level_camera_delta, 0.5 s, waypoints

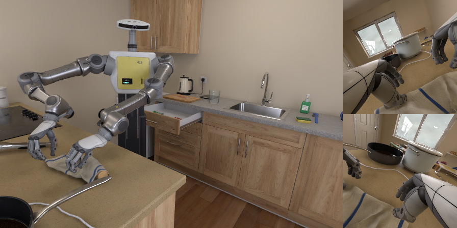R -511 433 782, 22 96 -15, -44 -4 -90, 27, tips 15 29 134, 25 72 135, 7 72 135, -12 73 131. L -360 436 711, -38 91 -15, 47 33 82, 27, tips 15 -29 134, 25 -72 135, 6 -72 135, -11 -73 131. Base. Camera 1400, 1 28 96, 100 -4 0

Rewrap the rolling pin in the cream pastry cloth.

R499479500500500500501t500500500i499500500m500501500r500500500 L500480499502500499500t500500500i500500500m500500500r500500500 B500500500
